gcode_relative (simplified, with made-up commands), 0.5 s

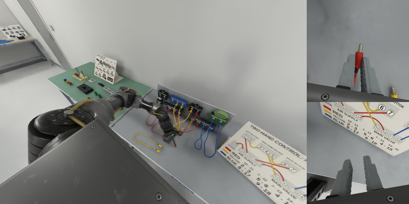R 517 -381 342, 22 11 -97, 48 -88 1, 20. L 437 120 61, -5 -49 -87, -99 10 0, 11. Base. Head 39 46. Camera 113 50 809, 54 44 -72, 63 -78 0

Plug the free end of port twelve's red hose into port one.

T2 G91 G1 X6.7 Y69.2 Z45.6 A-0.1 B0.0 C19.8 S0.2
